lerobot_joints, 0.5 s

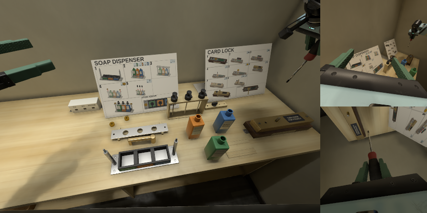R joints 126 46 -80 61 -134 108 -98, 618 -552 368, 10 -63 -77, 99 16 0, 31. L joints 43 51 18 133 -96 56 -9, 475 283 421, 76 -65 -7, -65 -75 -14, 110. Torso joints 424. Base. Head -1 47. Camera 185 -3 551, 68 -1 -74, -2 -100 0
{"right_j1.pos": 125.7, "right_j2.pos": 45.6, "right_j3.pos": -80.4, "right_j4.pos": 60.8, "right_j5.pos": -134.0, "right_j6.pos": 108.3, "right_j7.pos": -97.9, "right_grip.pos": 28, "left_j1.pos": 43.4, "left_j2.pos": 50.9, "left_j3.pos": 17.7, "left_j4.pos": 132.8, "left_j5.pos": -96.4, "left_j6.pos": 56.4, "left_j7.pos": -8.6, "left_grip.pos": 100, "t1.pos": 423.8, "forward.pos": 0.0, "left.pos": 0.0, "turn_left.pos": 0.0, "pan.pos": -1.0, "tilt.pos": 47.4}

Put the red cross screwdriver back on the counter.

{"right_j1.pos": 125.7, "right_j2.pos": 45.7, "right_j3.pos": -80.4, "right_j4.pos": 60.8, "right_j5.pos": -134.0, "right_j6.pos": 108.2, "right_j7.pos": -98.0, "right_grip.pos": 0, "left_j1.pos": 43.6, "left_j2.pos": 51.0, "left_j3.pos": 17.4, "left_j4.pos": 132.9, "left_j5.pos": -96.6, "left_j6.pos": 56.4, "left_j7.pos": -8.3, "left_grip.pos": 100, "t1.pos": 423.8, "forward.pos": -92.5, "left.pos": 66.8, "turn_left.pos": 14.9, "pan.pos": -1.1, "tilt.pos": 47.4}
